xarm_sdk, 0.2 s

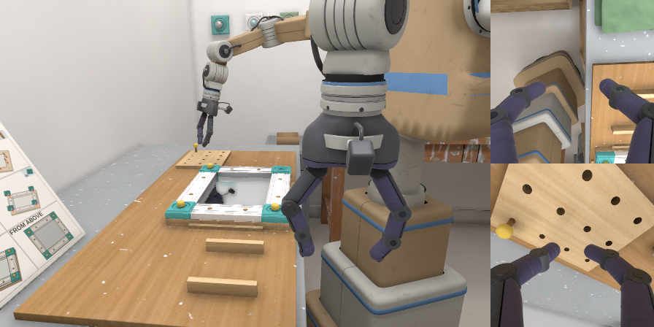R 382 -526 86, 26 6 -96, -19 98 0, 26, tips 0 -21 146, 0 21 147. L 356 348 170, 0 0 -100, 92 -40 0, 58, tips 0 38 146, 0 -37 146. Base. Camera 540 641 374, -24 -92 -30, -96 26 -3
right.set_servo_cartesian([382.0, -525.8, 85.8, 179.8, 15.6, -168.8])
right.set_gripper_position(172)
right.move_thumb(0.0, -21.4, 146.2)
right.move_index(0.0, 20.8, 146.6)
left.set_servo_cartesian([355.6, 347.6, 170.0, 179.8, 0.1, 66.6])
left.set_gripper_position(391)
left.move_thumb(0.0, 37.7, 145.9)
left.move_index(0.0, -36.9, 146.5)
base.move(0.0, 0.0, 0.0)

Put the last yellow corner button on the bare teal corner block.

right.set_servo_cartesian([390.0, -573.8, 84.9, 180.3, 16.0, -171.2])
right.set_gripper_position(173)
right.move_index(0.0, 21.3, 146.9)
left.set_servo_cartesian([355.6, 347.6, 169.9, 179.8, 0.1, 66.6])
left.set_gripper_position(390)
left.move_thumb(0.0, 37.0, 145.9)
left.move_index(0.0, -36.6, 146.4)
